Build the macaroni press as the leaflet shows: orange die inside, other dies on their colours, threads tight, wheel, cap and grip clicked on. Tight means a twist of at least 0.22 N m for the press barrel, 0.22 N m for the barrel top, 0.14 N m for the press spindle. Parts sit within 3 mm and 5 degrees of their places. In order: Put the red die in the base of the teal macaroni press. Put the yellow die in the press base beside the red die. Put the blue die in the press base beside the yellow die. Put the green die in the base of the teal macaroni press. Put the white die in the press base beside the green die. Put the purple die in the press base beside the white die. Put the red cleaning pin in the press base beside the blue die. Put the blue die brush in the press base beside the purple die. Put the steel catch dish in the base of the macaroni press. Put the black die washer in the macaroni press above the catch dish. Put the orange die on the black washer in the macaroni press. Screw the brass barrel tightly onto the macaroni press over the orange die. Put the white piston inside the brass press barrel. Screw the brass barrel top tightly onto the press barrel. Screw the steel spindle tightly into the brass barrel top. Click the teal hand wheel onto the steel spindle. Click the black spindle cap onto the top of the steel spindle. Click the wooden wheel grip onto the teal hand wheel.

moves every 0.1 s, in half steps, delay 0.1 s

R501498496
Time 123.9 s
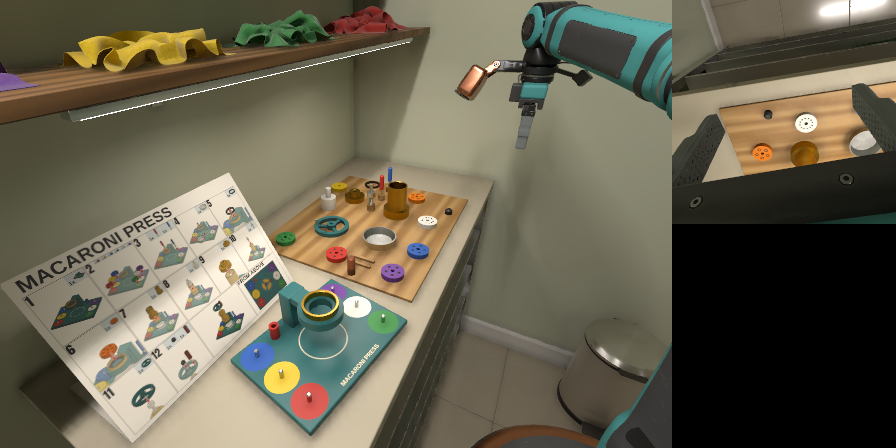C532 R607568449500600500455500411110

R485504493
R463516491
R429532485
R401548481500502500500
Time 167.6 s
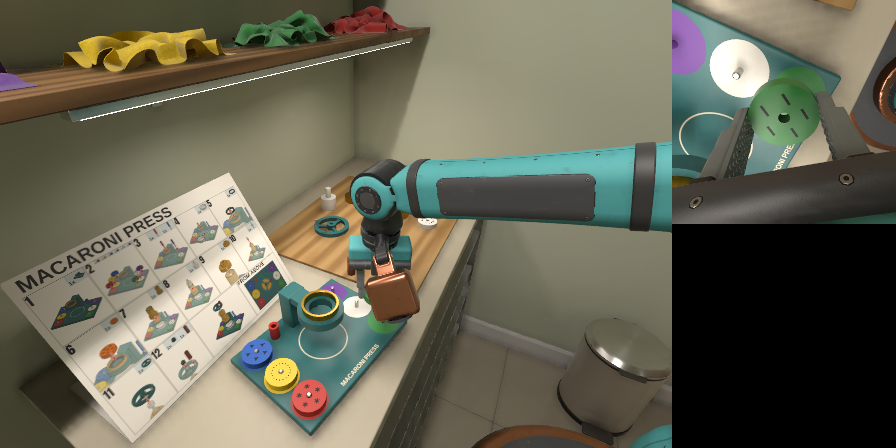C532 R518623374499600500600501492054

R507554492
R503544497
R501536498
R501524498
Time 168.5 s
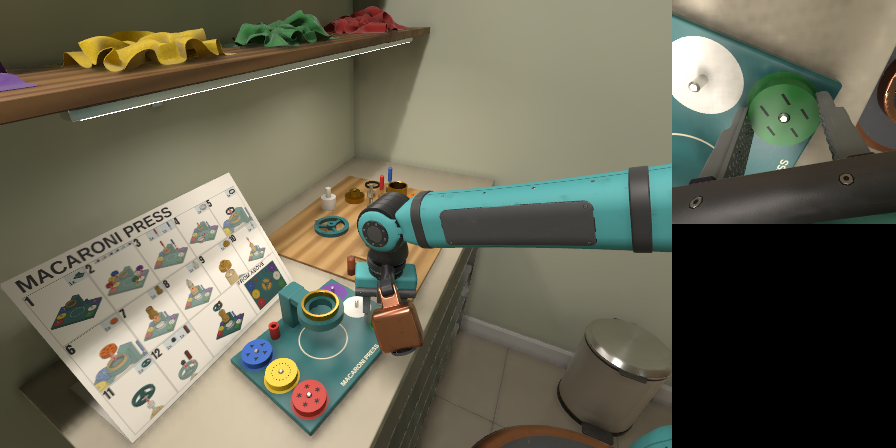C532 R519635373500600500600500492054

hold
hold
R502498501
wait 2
R502498501500500500512
hold
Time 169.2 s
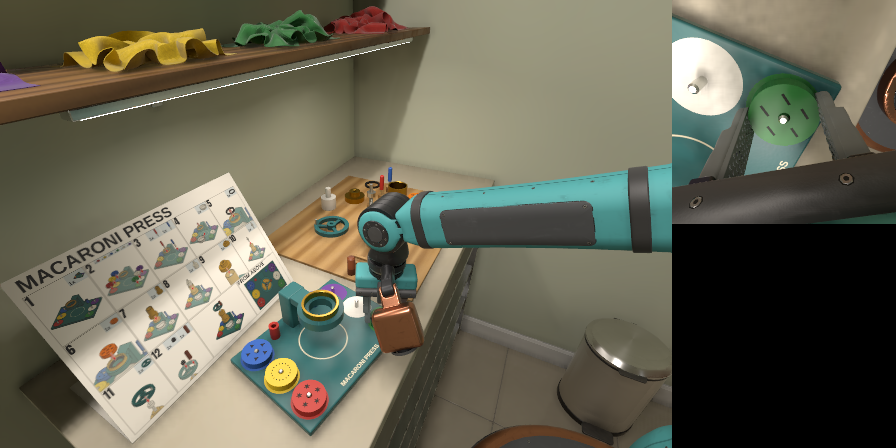C532 R519635373500600500600500492062

hold
R501498498
R502488499
R504466501500502500500
R511450518500506500500
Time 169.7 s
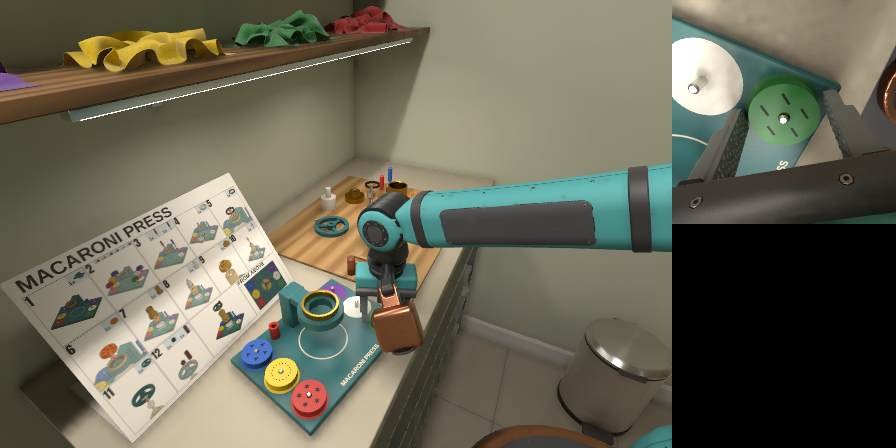C532 R519633373500600500600500491066

R522442546500512500500
R537450578500518500500
R549460607500524500500
R557470622500528500510
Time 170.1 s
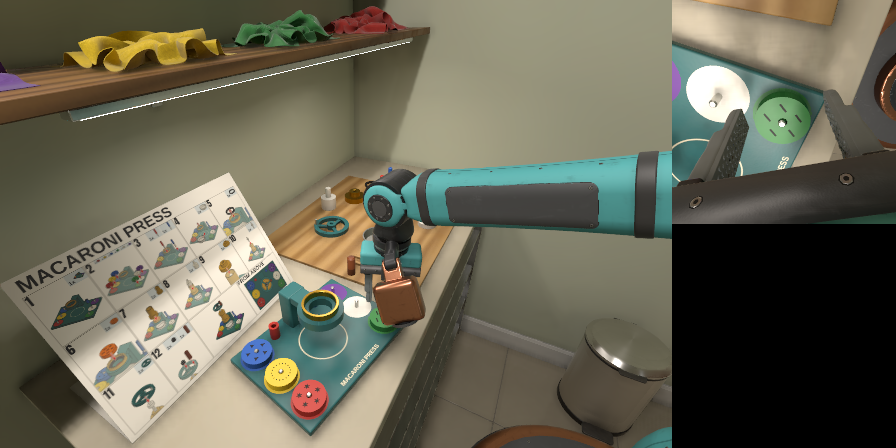C532 R524625383500600499599500483066

R561476629502532499500
R562482632502532499500
R564488634502532499500
R564492634501532498500
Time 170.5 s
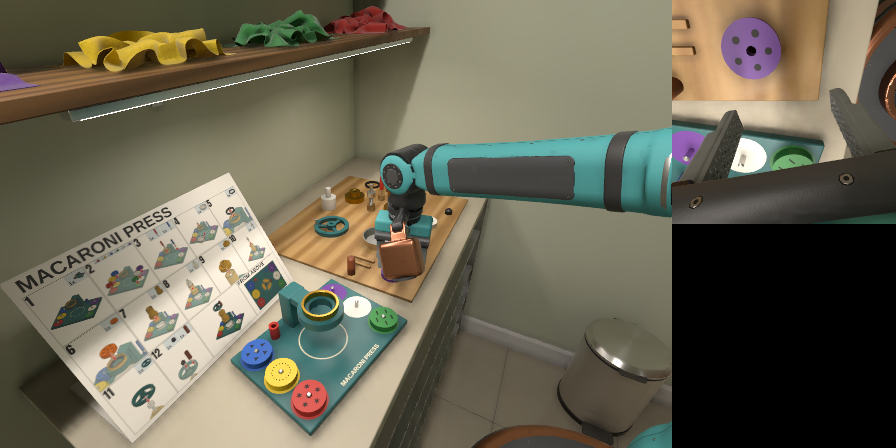C532 R533622404499600499594500466076

R564494634501532498500
R564494634502532499500
R564496634502532499500
R564498634502532499500
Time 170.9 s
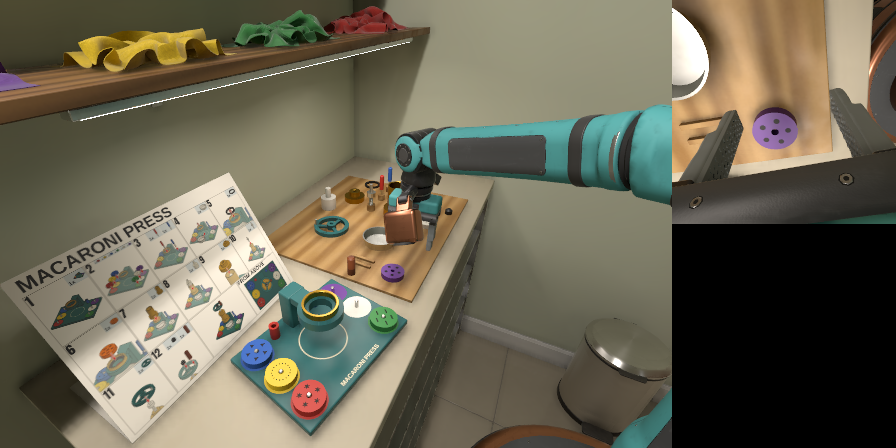C532 R543621426499600499587500450076

R562500634502532499500
R562504634502532499500
R562508632502532499500
R561516629502532499500
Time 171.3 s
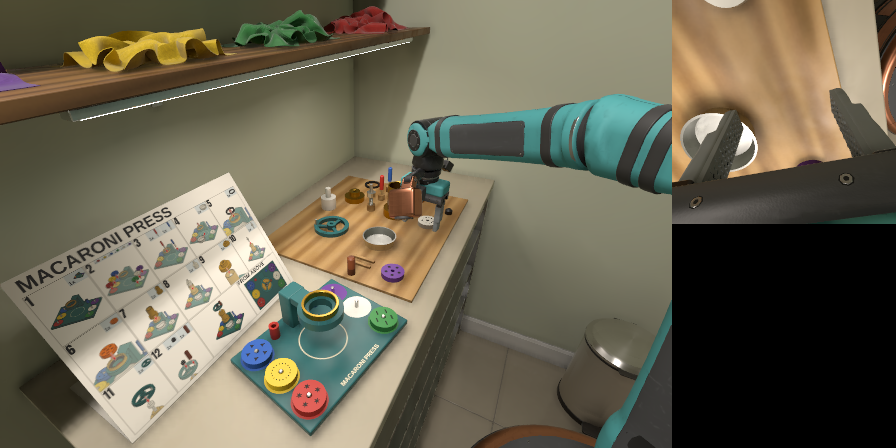C532 R553622448499600499576500435076

R558524624502530499500
R548530602502526499500
R534534573502518499500
R521530542
